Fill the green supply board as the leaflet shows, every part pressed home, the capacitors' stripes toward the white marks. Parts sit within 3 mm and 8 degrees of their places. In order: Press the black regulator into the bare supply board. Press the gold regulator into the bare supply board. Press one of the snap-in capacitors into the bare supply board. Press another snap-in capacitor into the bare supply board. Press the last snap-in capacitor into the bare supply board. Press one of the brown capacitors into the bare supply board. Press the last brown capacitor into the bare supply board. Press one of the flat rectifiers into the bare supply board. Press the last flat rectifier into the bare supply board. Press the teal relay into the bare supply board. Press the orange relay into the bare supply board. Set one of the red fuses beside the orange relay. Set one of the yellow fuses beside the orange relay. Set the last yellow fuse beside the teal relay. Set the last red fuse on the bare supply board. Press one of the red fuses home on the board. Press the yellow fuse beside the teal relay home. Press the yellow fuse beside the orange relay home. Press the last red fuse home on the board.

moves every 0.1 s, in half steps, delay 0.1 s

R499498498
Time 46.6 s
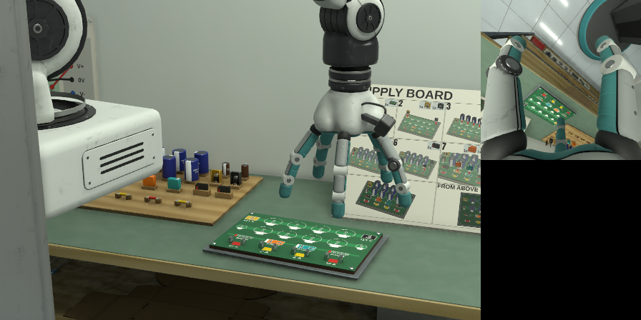C518 R538596516500600500416500554158t500410647i585472647m553573647r447573647l415472647e483453485

Ri502499499l498499499
Ri510497495l490497495
Ri519494489l481494489
Ri518494489l482494489
Ri516495489l484495489
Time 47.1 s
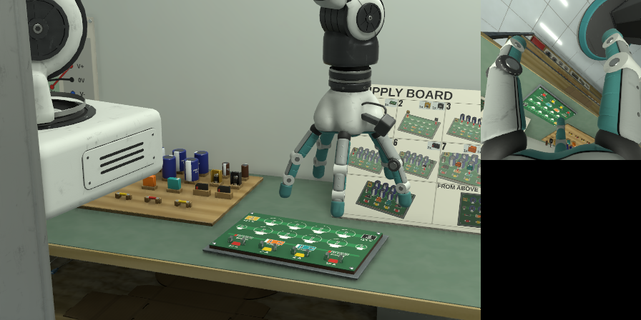C518 R538596516500600500416500554158t500410647i598468640m553573647r447573647l402468640e483453485

Ri512496491l488496491
Ri507498494l493498494
Ri504499496l496499496
Rt500496498m499499500r501499500
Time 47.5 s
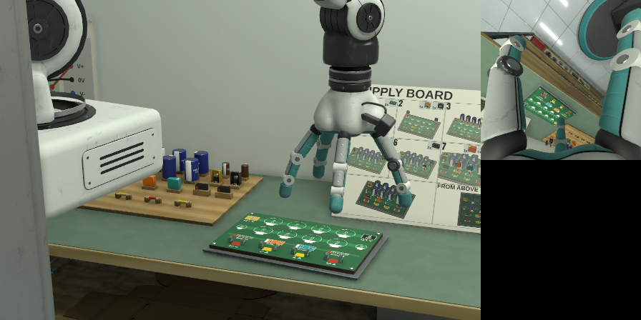C518 R538596516500600500416500554158t500410647i611464631m553573647r447573647l389464631e483453485

Rt500503500m495493501r505493501
Rt500513503m484478506r516478506
Rt500540508m484478505r516478505
Rt500543506m484478503r516478503
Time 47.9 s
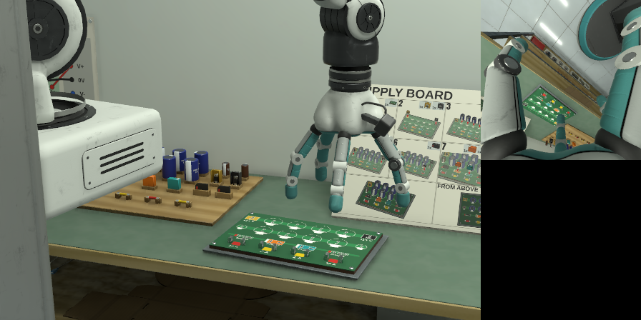C518 R538596516500600500416500554139t500417648i612464629m544561650r456561650l388464629e483453485

Rt500539501m484478500r516478500
Rt500524497m484478498r516478498
Rt500516495m485480496r515480496
Rt500511495m489485495r511485495
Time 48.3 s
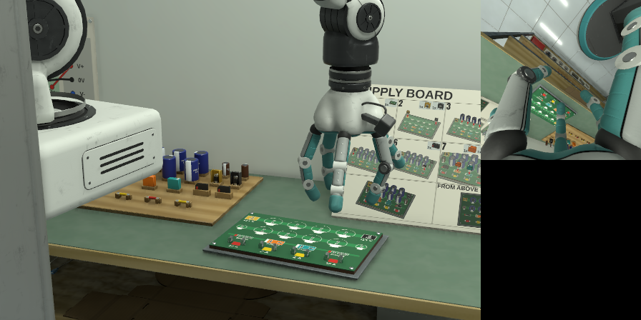C518 R538596516500600500416500554059t500465650i612464629m523531650r477531650l388464629e483453485

Rm494492496r506492496
hold
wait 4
R498498496
R497496495
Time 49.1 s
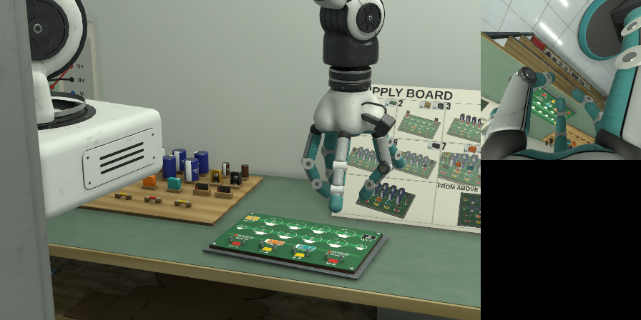C518 R538596516500600500416500554041t500472647i612464629m517523646r483523646l388464629e483453485

hold
R499498498
hold
hold
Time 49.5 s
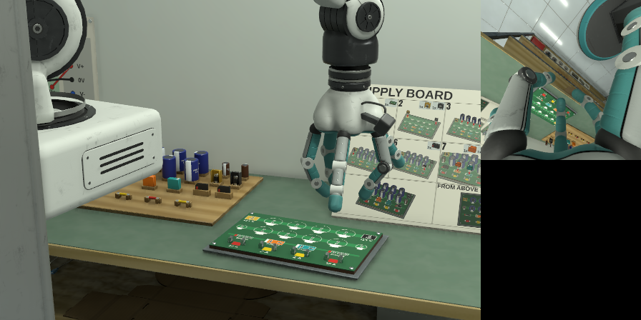C518 R538595515500600500416500554041t500472647i612464629m517523646r483523646l388464629e483453484

B503502502
B510509506
B519517512
B528526518
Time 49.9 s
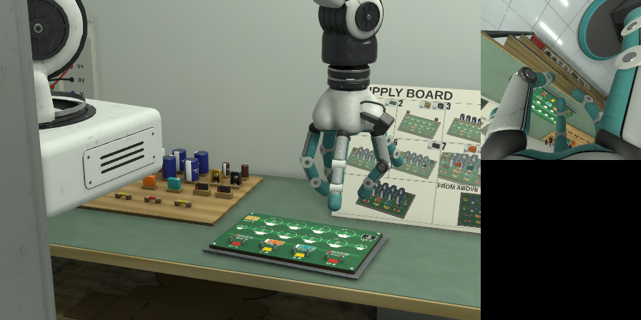C518 R538595518500600500415500553041t500472647i612464629m517523646r483523646l388464629e482453487

B536532523
B541538526
B545541528
B546542529
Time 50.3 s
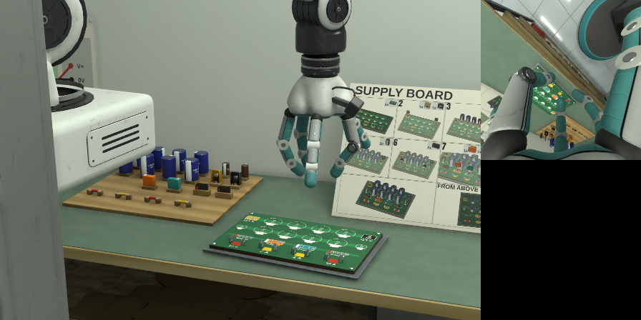C518 R529595545500600500412500547041t500472647i612464629m517523646r483523646l388464629e476453510

B545541529
B542539528
B538535525
B532529521
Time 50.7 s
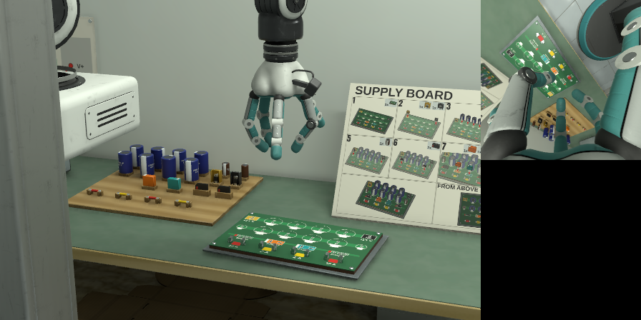C518 R515596580500600500408500539041t500472647i612464629m517523646r483523646l388464629e465453540

B524522516
B515514510
B506506504
hold
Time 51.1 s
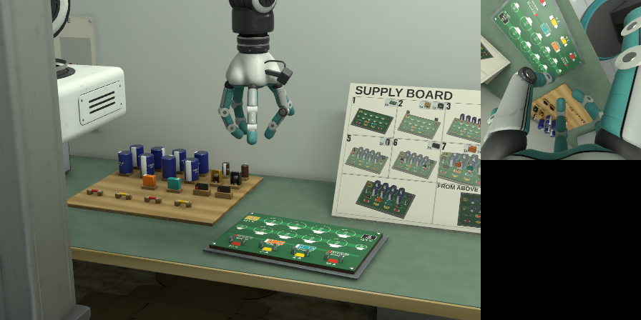C518 R505595599500600499406500535041t500472647i612464629m517523646r483523646l388464629e457453556

hold
hold
hold
hold
